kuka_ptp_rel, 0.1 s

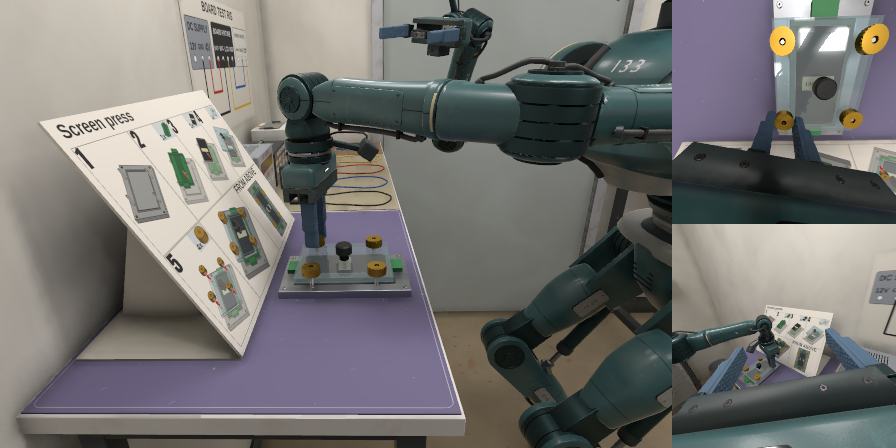R joints 58 34 -16 136 -126 75 22, 438 -96 343, 76 65 -7, 65 -75 13, 110. L joints 92 20 -88 53 -89 93 -161, 607 164 52, -1 -1 -100, 25 97 -1, 25. Torso joints 276. Base. Camera 543 748 304, 5 -93 -37, -100 -4 -4

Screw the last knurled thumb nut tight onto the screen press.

L: PTP_REL {A1 0.06, A2 -0.21, A3 -0.14, A4 -0.17, A5 -0.10, A6 0.17, A7 -0.52}
L: GRIP(19.0)
